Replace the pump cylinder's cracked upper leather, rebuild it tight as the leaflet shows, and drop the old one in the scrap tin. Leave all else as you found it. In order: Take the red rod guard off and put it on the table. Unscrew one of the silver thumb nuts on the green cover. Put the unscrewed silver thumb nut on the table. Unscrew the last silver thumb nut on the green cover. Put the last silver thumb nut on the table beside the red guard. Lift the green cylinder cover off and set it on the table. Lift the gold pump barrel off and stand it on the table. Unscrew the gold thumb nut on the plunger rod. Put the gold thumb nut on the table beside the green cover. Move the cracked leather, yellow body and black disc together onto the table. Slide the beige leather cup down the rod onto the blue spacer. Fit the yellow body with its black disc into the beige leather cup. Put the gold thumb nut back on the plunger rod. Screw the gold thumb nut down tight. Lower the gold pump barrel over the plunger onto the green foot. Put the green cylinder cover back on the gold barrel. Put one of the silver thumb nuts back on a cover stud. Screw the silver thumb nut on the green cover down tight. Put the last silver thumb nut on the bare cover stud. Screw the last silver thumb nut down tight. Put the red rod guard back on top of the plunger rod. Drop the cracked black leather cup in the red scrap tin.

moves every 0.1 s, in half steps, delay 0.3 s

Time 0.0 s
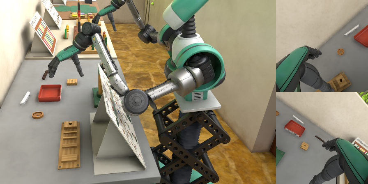C527 R460597622500600500400500491096t515488623i521606624m504606625r487607622l472604602e524611665 L435616507500600499600500508096t515512623i521394624m504394625r487393622l472396602e507623465

hold
L508484497500506503500
L524460492499514510500
L541436486499524516500
L552420480501532520500e521474443
L559414478504536523500e531460423
R501498499 L563414477505538524500e535470434
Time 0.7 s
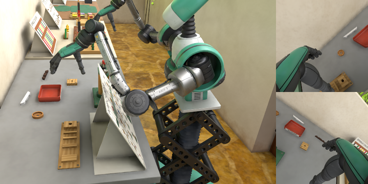C527 R460597622500600500400500491096t515488623i521606624m504606625r487607622l472604602e524611665 L439608505494600499600506498096t515512623i521394624m504394625r487393622l472396602e509622461

L564416475508540524500
L568420474509544525500
L574428471512548525500
L578436466515550525500
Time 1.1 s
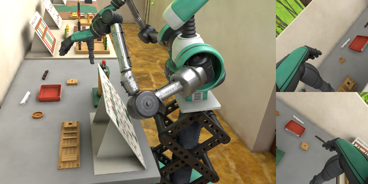C527 R460597622500600500400500491096t515488623i521606624m504606625r487607622l472604602e524611665 L452590500476597507592525471096t515512623i521394624m504394625r487393622l472396602e515617448

L581464463519554526500
L582504462523556525500e546586507
L568548468520546519500e550606525
L545582479514532511500e556606536
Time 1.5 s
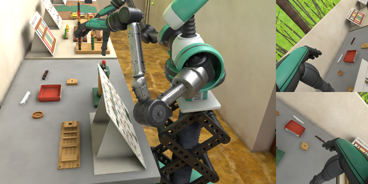C527 R460597622500600500400500491096t515488623i521606624m504606625r487607622l472604602e524611665 L468577495464589528569546444096t515512623i521394624m504394625r487393622l472396602e523623443

L525594488507520504500e558594538
L513590495504510501500
L507576498
L503560497500502497500
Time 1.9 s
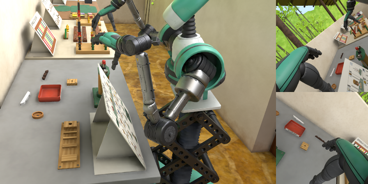C527 R460597622500600500400500491096t515488623i521606624m504606625r487607622l472604602e524611665 L479591490464580548547560435096t515512623i521394624m504394625r487393622l472396602e535645449

L501538499
L500516500
hold
hold
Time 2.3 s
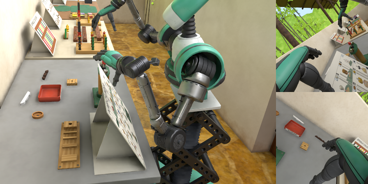C527 R460597622500600500400500491096t515488623i521606624m504606625r487607622l472604602e524611665 L480604490465579550546561435096t515512623i521394624m504394625r487393622l472396602e544654455

hold
Rm500498500
Ri498500500m500481499r500489501l500498501
Ri496500500m500456485r500458494l502476507
Ri495500500m502445462r502437467l506446496
Rm502460457r503450448l507439468
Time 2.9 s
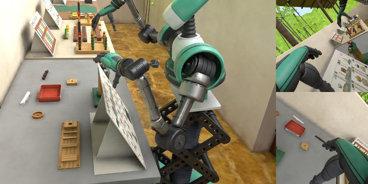C527 R460597622500600500400500491096t515488623i521606624m504604625r487606622l472604602e524611665 L480605490465580550546560435096t515512623i521394624m504394625r487393622l472396602e544654455

Ri498500500m502483470l505462455
Rm501496487l501489465
Rm500499494l500500486
Ri500499500m500500495r500501495l500501494
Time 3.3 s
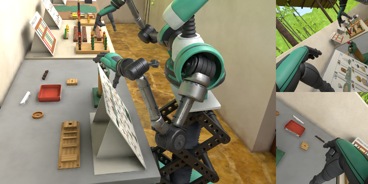C527 R460597622500600500400500491072t515488623i516604624m506545585r490540580l478541586e524611665 L480605490465580550546560435096t515512623i521394624m504394625r487393622l472396602e544654455

R501500482t500506501i500494501e496492499
R498500452t500511501i500489501e487480496
R496500425t500512501i500486501e473472488
R495502403t500513500i500486500e458468477
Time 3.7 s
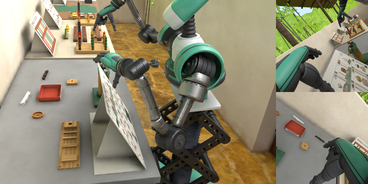C527 R460597622500600500400500491071t515488623i515604624m506543575r490540568l478538561e524611665 L480605490465580550546560435096t515512623i521394624m504394625r487393622l472396602e544654455

R494504393t500513500i500487500e449466469
R495504391t500513500i500488500e448460462
R497508393t500506500i500495500e451460459
R497510393497500500500t500504500i500496500e455456458
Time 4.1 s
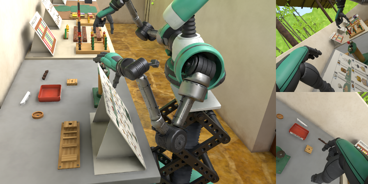C527 R460598604500600501400500491046t515504624i516587625m506544574r490540566l478539560e515604661 L480605490465580549546560435096t515512623i521394624m504394625r487393622l472396602e544654455

R495514403t500503500e462460459
R496518417e466476460
R498522441t500504500i500495500
R499524463t501516498i501483497m500500498r500500497l501501498
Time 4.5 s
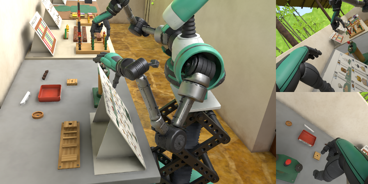C527 R459600580500600501400500491033t515513624i516578625m506544574r490540566l478539560e505595651 L480605490465580549546560435096t515512623i521394624m504394625r487393622l472396602e544654455

R499516483t500505500i500496500m500500499r500500499l500501499
R500508494t499497500i499506500m500500501r500500501
Rt499492501l500500501
Rr500500501
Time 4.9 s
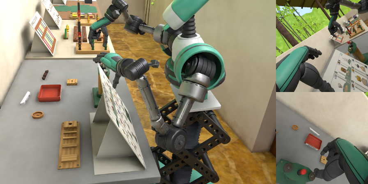C527 R458604569500600500400500491017t516523624i516567624m506544573r490540565l479539559e501595646 L480605490465580550546560435096t515512623i521394624m504394625r487393622l472396602e544654455

hold
Ri500501501 B497497504
B490489512
B482479522
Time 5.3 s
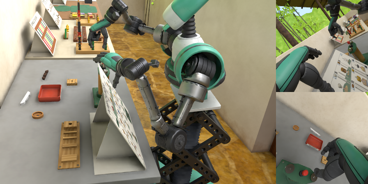C527 R458605569500600500400500491028t515517625i515577625m506544574r490540566l479539559e501595646 L480605490465580550546560435096t515512623i521394624m504394625r487393622l472396602e544654455

B477473528
B476473529
B480477525
B488486516
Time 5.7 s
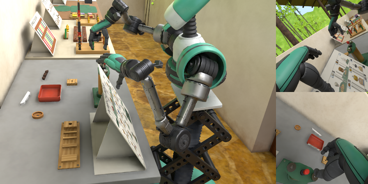C527 R462605569501600500401501486029t515516625i515578626m506544574r490540566l479539559e501595650 L487605491463580548549561437096t515512623i521394624m504394625r487393622l472396602e555654461

hold
hold
hold
hold
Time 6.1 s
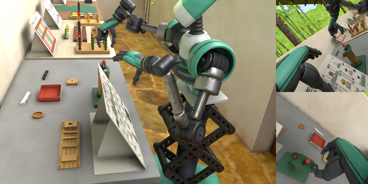C527 R468605572500600499402500480029t515516625i515578626m506544574r490540566l479539559e502595653 L498604496460580545553560440096t515512623i521394624m504394625r487393622l472396602e565654467

hold
hold
hold
hold
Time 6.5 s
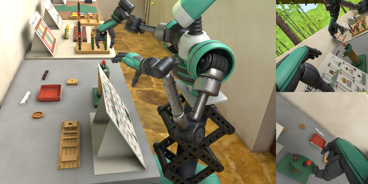C527 R467605571500600500402500480029t515516625i515578626m506544574r490540566l479539559e502595653 L497605495460580546553560440096t515512623i521394624m504394625r487393622l472396602e565654467

hold
R501498501
R500508500
R497526494
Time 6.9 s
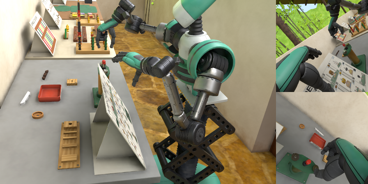C527 R467605571500600500402500480029t515516625i515578626m506544574r490540566l479539559e502595653 L497605495460580546553560440096t515512623i521394624m504394625r487393622l472396602e565654467

R495542490500498500500
R495546490
R496544493
R497536494
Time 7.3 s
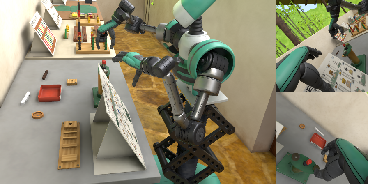C527 R467609570500600500402500480029t515516625i515578626m506544574r490540566l479539559e502597653 L497605495460580546553560440096t515512623i521394624m504394625r487393622l472396602e565654467

R500530497
R500528500
R500526500
R500526500
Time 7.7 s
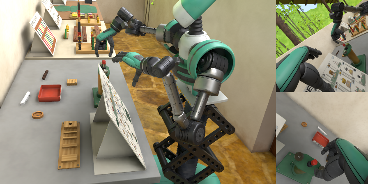C527 R466618569500600500402500479029t515516625i515578626m506544574r490540566l479539559e502601654 L497605495460580546553560440096t515512623i521394624m504394625r487393622l472396602e565654467

R500520500
hold
hold
hold
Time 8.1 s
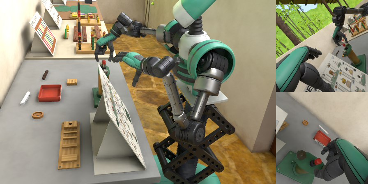C527 R466624569500600500402500479029t515516625i515578626m506544574r490540566l479539559e503603655 L497605495460580546553560440096t515512623i521394624m504394625r487393622l472396602e565654467

Rt500506500i500494500
hold
Rt500506500i500493500
Rt500505500i500493500
Rt500505500i500493500
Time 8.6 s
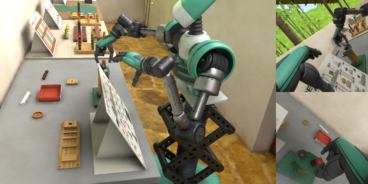C527 R466624569500600500402500479025t515519625i515575626m506544574r490540566l479539559e503604655 L497605495460580546553560440096t515512623i521394624m504394625r487393622l472396602e565654467

Rt500505500i500493500
Rt500505500i500493500
Rt500505500i500493500
Rt500505500i501493500
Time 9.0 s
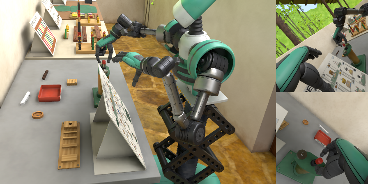C527 R466624569500600500402500479015t515525625i515567626m506544574r490540566l479539559e503604655 L497605495460580546553560440096t515512623i521394624m504394625r487393622l472396602e565654467

Rt500505500i501496500
Rt500503499i501494498
Rt501510497i502488496m500500498r500500498l500500499
Rt502516494i503482493m500500497r500500497l501500497
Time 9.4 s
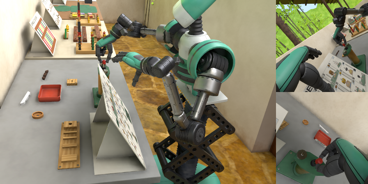C527 R466624569500600500402500479007t515530625i516560627m506544574r490540566l479539559e503604655 L497605495460580546553560440096t515512623i521394624m504394625r487393622l472396602e565654467

Rt502518494i503481493m500500497r500500497
Ri503480492m500500497r500500497l501500497
Rm500500497r500500497
R501494499m500500497r500500497l500500498
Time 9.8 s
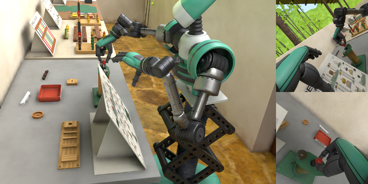C527 R466624569500600500402500479004t515532624i516559626m506544572r490540564l479539557e503604655 L497605495460580546553560440096t515512623i521394624m504394625r487393622l472396602e565654467

R501488499t502518494m500500497r500500497l500500498
R501480499
R501470501m500500497r500501497l500501498
R501468501
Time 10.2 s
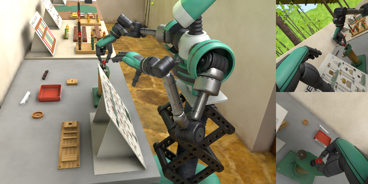C527 R466624569500600500402500479005t515532624i516558626m506544568r490540560l479539554e503603655 L497605495460580546553560440096t515512623i521394624m504394625r487393622l472396602e565654467

R503466500m500500497l500501498
R501472499m500500497r499501498
hold
hold
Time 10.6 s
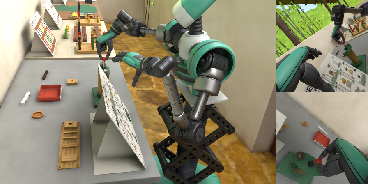C527 R466617569500600500402500479004t515532624i516558626m506544565r491541558l479541552e502601654 L497605495460580546553560440096t515512623i521394624m504394625r487393622l472396602e565654467

Ri503481493m500501499r500502499l500501499
hold
R498504514e509496517
R491514538
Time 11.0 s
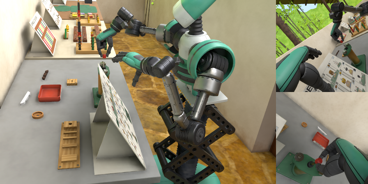C527 R466616569500600500402500479005t515532624i516558626m506544563r490542556l478541551e502600653 L497605495460580546553560440096t515512623i521394624m504394625r487393622l472396602e565654467

R485524566
R479536587
R476542598
R478544600
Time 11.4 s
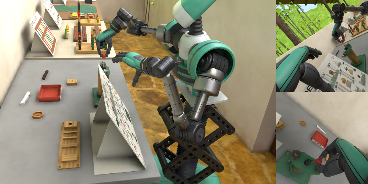C527 R464619576500600500402500479005t515532624i516558626m506545563r490543555l478542550e507601660 L497605495460580546553560440096t515512623i521394624m504394625r487393622l472396602e565654467

R476544598
R478546597501500501500
R478546597
R478548597
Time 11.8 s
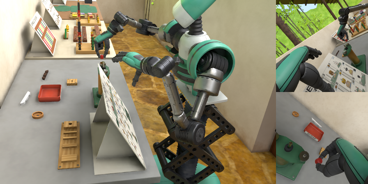C527 R459629598500600500402500479005t515532624i516558626m506545563r490543555l478542550e523603676 L497605495460580546553560440096t515512623i521394624m504394625r487393622l472396602e565654467

R476550596
R476552593
R477556591
R479560590
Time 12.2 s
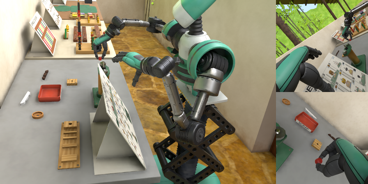C527 R454639619500600500402500479005t515532624i516558626m506545563r490543555l478542550e538600685 L497605495460580546553560440096t515512623i521394624m504394625r487393622l472396602e565654467

R480566586
R480572580
R484576564
R490574543
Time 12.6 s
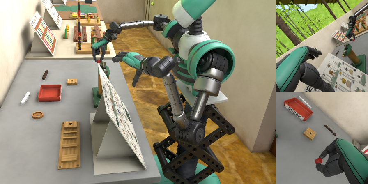C527 R449653639500600500402500479005t515532624i516558626m506545563r490543555l478542550e546597687 L497605495460580546553560440096t515512623i521394624m504394625r487393622l472396602e565654467

R495566523501500501500
R497554509
R499542501
R500530500
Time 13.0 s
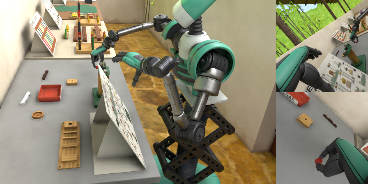C527 R447669649500600501402500479005t515532624i516558626m506545563r490543555l478542550e546598687 L497605495460580546553560440096t515512623i521394624m504394625r487393622l472396602e565654467

R500516500
R501506499
R501502499
hold
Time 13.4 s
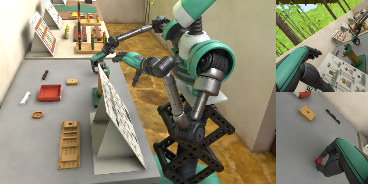C527 R446676649500600501402500479005t515532624i516558626m506545563r490543555l478542550e544600687 L497605495460580546553560440096t515512623i521394624m504394625r487393622l472396602e565654467

hold
Rt501510497i502489496
Rt500501500i500499500
Rt500499500i500501500
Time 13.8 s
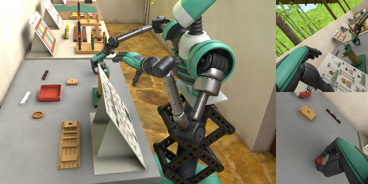C527 R446676649500600501402500479005t515532624i516558626m506545563r490543555l478542550e544600687 L497605495460580546553560440096t515512623i521394624m504394625r487393622l472396602e565654467

Rt500499500i500501500
Rt500498500i500502500
Rt500498500
Rt500492500i499511499m500500502r500499502l500499501
Rt500489500i499516499m500499507r500498506l501498505
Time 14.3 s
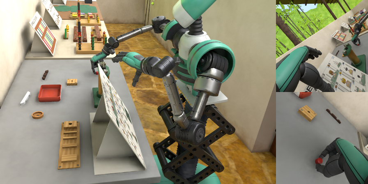C527 R447676649500600501402500479008t515529624i516560626m506545563r490543555l478542550e544600687 L497605495460580546553560440096t515512623i521394624m504394625r487393622l472396602e565654467

Rt500493500i499516498m500499505r500499504l500498504
Rt500498500i500506500m500499507r500497504l500500504
Ri500499500m500500505r500498504l500499504
Rt500501500i500496501m500500505l501499504
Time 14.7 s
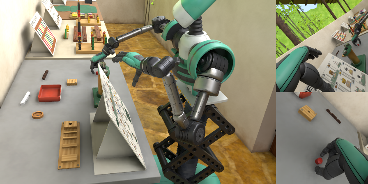C527 R447676649500600501402500479024t515520624i515574625m506544568r490542560l478540554e544600687 L497605495460580546553560440096t515512623i521394624m504394625r487393622l472396602e565654467

R500488500
R500470500r500500502l501500502
R500458500
R500460500r500501501
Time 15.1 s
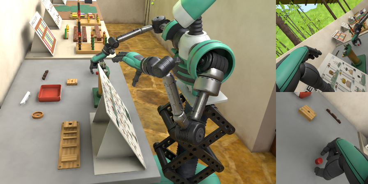C527 R447676649500600501402500479023t515521624i515573626m506544574r490539564l479539559e544600687 L497605495460580546553560440096t515512623i521394624m504394625r487393622l472396602e565654467

R500472500r500501501
R500486500
hold
hold
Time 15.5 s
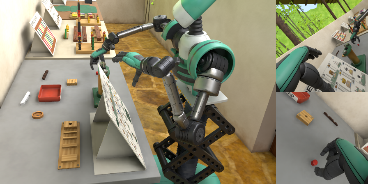C527 R446668649499600501402500479023t515521624i515573626m507544574r490540566l479539560e546598687 L497605495460580546553560440096t515512623i521394624m504394625r487393622l472396602e565654467

hold
Rt500498501i501504501m500500504
Rt500488502i501514502m499503521
Rt500477501i503521501m498524542
Rt501472498i505527498m499547545
Rt501479497i506519497m500550528
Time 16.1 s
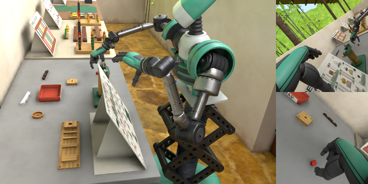C527 R446667649500600501402500479025t515519625i515576626m507543577r490540566l479539560e546598687 L497605495460580546553560440096t515512623i521394624m504394625r487393622l472396602e565654467

Ri506511497m502540508
Ri504503499m501521500
Rm501510499
R501496499500502500500t500502500i500494501m500498499
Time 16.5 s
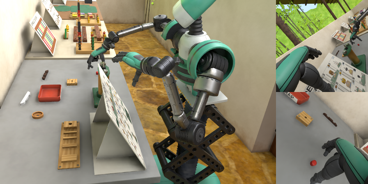C527 R446667649500600501402500479093t515490624i521604625m505592626r490540566l479539560e546598687 L497605495460580546553560440096t515512623i521394624m504394625r487393622l472396602e565654467

R504476487500514500500t499507501i500488501m500490500
R508452471500528500500t499512501i500485501m500488500
R514434450501548499500t500515501i500487500m500487500
R518426432501566499500t500513500i500487500m500488500
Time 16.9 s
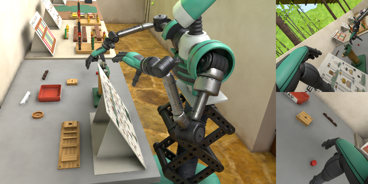C527 R447667649500600501402500481096t516490623i524602625m506603625r490540566l479539560e546598687 L497605495460580546553560440096t515512623i521394624m504394625r487393622l472396602e565654467

R519424424500576500500t500512500i500487500m500488500e434526477
R519424422500580500500t500513500i500494500m500488500
R520426417501584499500t500505500i500495500m500495500
R523436417500582497500t500503500m500495500e377528418
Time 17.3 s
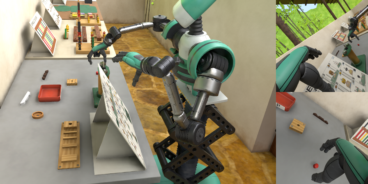C527 R450652637500600501402500520064t515506624i524583625m506587625r490540566l479539560e539601685 L497605495460580545553560440096t515512623i521394624m504394625r487393622l472396602e565654467

R518450432500564497500t500503500e403490425
R511466450501544499500t501509499i500496500m500495499r500500499l500500499e438442450
R510474463501536499500t500501500i500499500m500499500r499500500l500500499e458414460
R510476469500534497500t499500500i500501500r499500500l500501500e469414463
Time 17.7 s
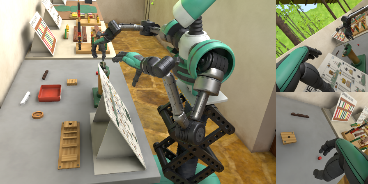C527 R454638620500600499430500572048t515514624i524577625m506578625r490540566l479539560e517604671 L497605495460580545553560440096t515512623i521394624m504394625r487393622l472396602e565654467

R510474469500532497500t499498500r500500501l500500501e475420460
R511468453500544497500e471404437 Le499498499
R518456429500568497500e470380401
R523446414501586499500e475378369
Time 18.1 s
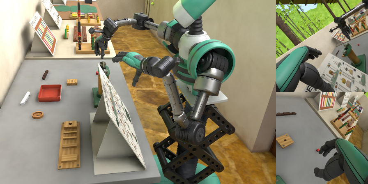C527 R456632612500600500453500588043t515518624i524576625m506576625r490540566l479539559e509586663 L497605495460580545553560440096t515512623i521394624m504394625r487393622l472396602e565654467

R524448407501592499500e487402365
R523464414500584500500e495436383
R519486430499566499500e500462407
R515502446497552497500e518452410
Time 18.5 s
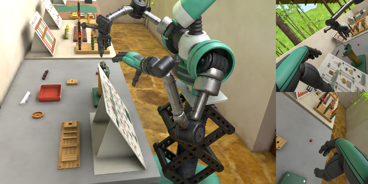C527 R460623597500600501505499600043t515518624i524576625m506576625r490540566l479539560e504563638 L497605495460580545553560440096t515512623i521394624m504394625r487393622l472396602e565654467

R510518463499536499500e523456420
R505524477499520499500e515476446
R504518490499508499500e506492476
R501508499
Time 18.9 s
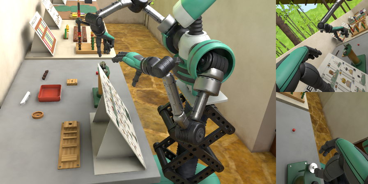C527 R463620584500600501550500587044t515518624i524576625m506576625r490540566l479539560e507553618 L497605495460580545553560440096t515512623i521394624m504394625r487393622l472396602e565654467

hold
hold
R497512503
R496526507
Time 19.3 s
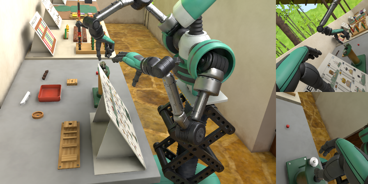C527 R464623582500600500555500583044t515518624i524576625m506576625r490540566l479539560e508552615 L497605495460580546553560440096t515512623i521394624m504394625r487393622l472396602e565654467

R496532507
R499530504e496506496
R500524503e498502493
R501518499e500502494
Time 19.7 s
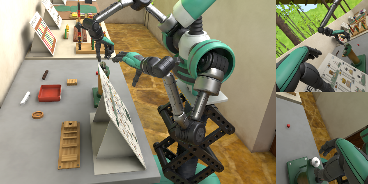C527 R463627582500600500555500583044t515518624i524576625m506576625r490540566l479539560e507554615 L497605495460580546553560440096t515512623i521394624m504394625r487393622l472396602e565654467

R501512499
hold
hold
hold
